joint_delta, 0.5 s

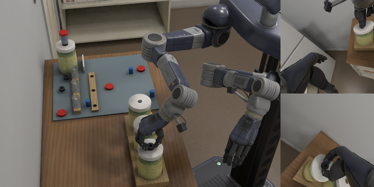R joints -1 96 -90 70 59 -95 94, 567 35 1043, 0 0 -100, 91 -41 0, 21, tips 15 27 124, 24 63 126, 6 64 125, -10 40 64, -21 39 58. L joints -59 80 57 138 -77 -98 -50, 355 238 1083, 0 0 -100, -94 -34 0, 96, tips 15 12 123, 21 -106 124, 4 -106 125, -13 -107 122, -28 -104 102. Torso joints 592. Base. Camera 1106 815 2158, -40 -62 -67, -84 54 0

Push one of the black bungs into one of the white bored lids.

R562492519566495591359485t500508498i499494498m500498499r500500495l501500497 L501501500501500500499500 B500500500
